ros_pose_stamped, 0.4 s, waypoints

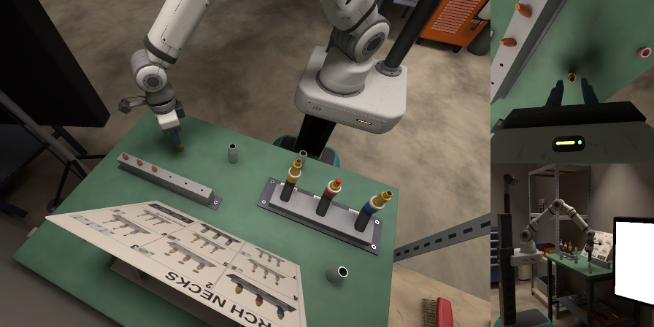R 466 -413 71, -1 0 -100, -71 -71 0, 35. Base. Camera 795 -57 609, -50 -19 -84, -38 93 1
pose: {position: {x: 0.4659, y: -0.4134, z: 0.0706}, orientation: {x: -0.924, y: 0.382, z: 0.003, w: 0.000}}
gripper: {position: 0.0345}
base: {forward: 0.0000, left: 0.0000, turn_left: 0.000}

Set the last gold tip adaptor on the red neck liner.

pose: {position: {x: 0.4663, y: -0.4125, z: 0.0172}, orientation: {x: -0.924, y: 0.383, z: 0.003, w: 0.000}}
